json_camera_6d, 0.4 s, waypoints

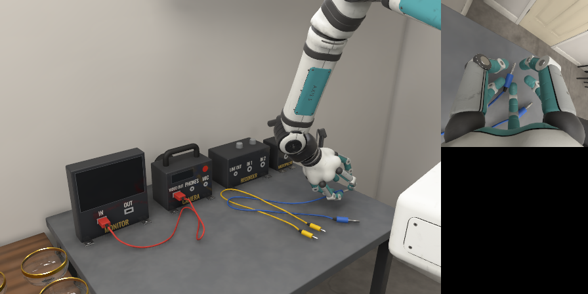R 331 104 1106, 65 52 55, 24 55 -80, 41, tips 0 -31 147, 27 -9 146, 16 23 147, -18 19 146, -30 -4 148. Base. Camera 573, 1 -92 -38
{"arm": {"position": [0.331, 0.104, 1.106], "rotation": [0.719, -0.655, -0.232, 0.242, 0.549, -0.800], "gripper": 0.041, "thumb": [0.000, -0.031, 0.147], "index": [0.027, -0.009, 0.146], "middle": [0.016, 0.023, 0.147], "ring": [-0.018, 0.019, 0.146], "little": [-0.030, -0.004, 0.148]}, "base": [0.000, 0.000, 0.000]}

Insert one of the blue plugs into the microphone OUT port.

{"arm": {"position": [0.322, 0.095, 1.129], "rotation": [0.600, -0.798, 0.062, 0.654, 0.445, -0.612], "gripper": 0.038, "thumb": [0.000, -0.031, 0.147], "index": [0.027, -0.009, 0.147], "middle": [0.016, 0.023, 0.147], "ring": [-0.020, 0.012, 0.144], "little": [-0.026, 0.003, 0.145]}, "base": [0.000, 0.000, 0.000]}
